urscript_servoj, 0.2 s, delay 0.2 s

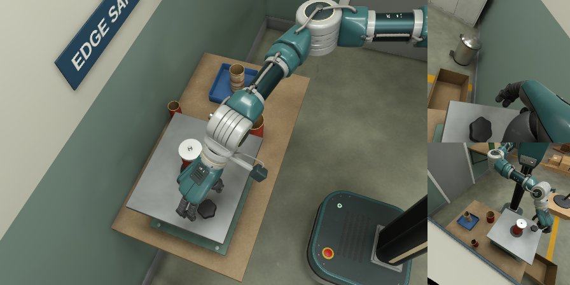R joints 84 -7 -90 70 75 -53 15, 525 300 988, 0 0 -100, 43 90 0, 75, tips 15 2 125, 24 92 125, 6 92 126, -10 40 66, -21 39 60. Torso joints 729. Base. Camera 345 521 1758, 25 -42 -87, -92 -38 -8
servoj([1.4674, -0.1140, -1.5693, 1.2153, 1.3096, -0.9187, 0.2549])
rq_move(55)
set_thumb([0.015, 0.002, 0.125])
set_index([0.024, 0.092, 0.125])
set_middle([0.006, 0.092, 0.126])
set_ring([-0.010, 0.040, 0.066])
set_little([-0.021, 0.039, 0.060])
set_torso([0.729])
set_base([0.000, 0.000, 0.0000])

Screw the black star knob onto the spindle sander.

servoj([1.4588, -0.1134, -1.5732, 1.2145, 1.3004, -0.9102, 0.2566])
rq_move(61)
set_thumb([0.015, 0.003, 0.125])
set_index([0.024, 0.089, 0.125])
set_middle([0.006, 0.089, 0.126])
set_little([-0.021, 0.039, 0.059])
